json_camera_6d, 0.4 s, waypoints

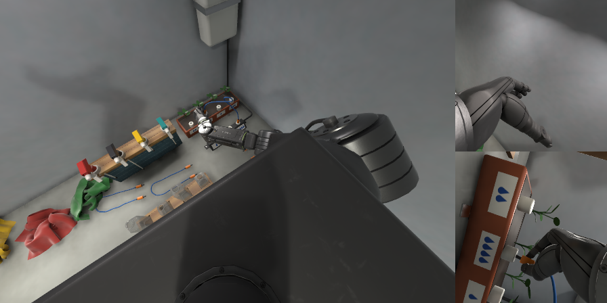R -126 -217 825, 30 -60 74, -93 -37 7, 3, tips 13 25 104, 14 45 106, 6 38 53, -9 36 47, -18 35 43. L -446 -61 108, 3 -74 67, 100 6 1, 81, tips 13 10 103, 18 -89 104, 3 -89 105, -11 -90 102, -24 -88 86. Base. Head -34 66. Camera 784, 0 -41 -91
{"right": {"position": [-0.126, -0.217, 0.825], "rotation": [-0.233, 0.706, 0.669, -0.925, -0.373, 0.071], "gripper": 0.003, "thumb": [0.013, 0.025, 0.104], "index": [0.014, 0.045, 0.106], "middle": [0.006, 0.038, 0.053], "ring": [-0.009, 0.036, 0.047], "little": [-0.018, 0.035, 0.043]}, "left": {"position": [-0.446, -0.061, 0.108], "rotation": [0.046, -0.667, -0.743, 0.998, 0.055, 0.013], "gripper": 0.081, "thumb": [0.013, 0.010, 0.103], "index": [0.018, -0.089, 0.104], "middle": [0.003, -0.089, 0.105], "ring": [-0.011, -0.090, 0.102], "little": [-0.024, -0.088, 0.086]}, "base": [0.000, 0.000, 0.000], "head": [-0.593, 1.148]}

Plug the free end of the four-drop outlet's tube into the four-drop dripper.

{"right": {"position": [-0.126, -0.217, 0.827], "rotation": [-0.233, 0.707, 0.668, -0.925, -0.373, 0.071], "gripper": 0.000, "thumb": [0.015, 0.046, 0.097], "index": [0.018, 0.024, 0.096], "middle": [0.006, 0.038, 0.053], "ring": [-0.009, 0.036, 0.047], "little": [-0.018, 0.035, 0.042]}, "left": {"position": [-0.446, -0.062, 0.108], "rotation": [0.046, -0.668, -0.743, 0.998, 0.055, 0.012], "gripper": 0.081, "thumb": [0.013, 0.010, 0.103], "index": [0.018, -0.089, 0.104], "middle": [0.003, -0.089, 0.105], "ring": [-0.011, -0.090, 0.102], "little": [-0.024, -0.088, 0.086]}, "base": [0.000, 0.000, 0.000], "head": [-0.593, 1.147]}
